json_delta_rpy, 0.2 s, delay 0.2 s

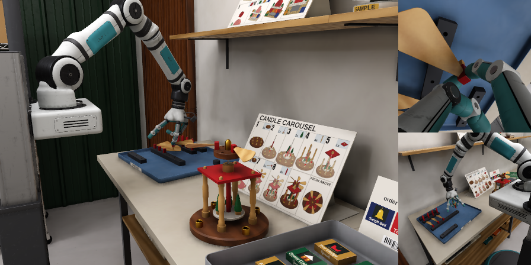R 518 237 112, -22 -5 -97, -88 44 18, 158, tips 0 28 98, 13 -3 146, 69 94 130, -69 95 129, -11 -2 146. Base. Camera -14 -1262 506, 39 89 -22, 91 -41 -2

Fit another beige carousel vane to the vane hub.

{"arm": {"position": {"x": -3.4, "y": -38.4, "z": 12.4}, "rotation": {"roll": -3.3, "pitch": -2.3, "yaw": -15.0}}}
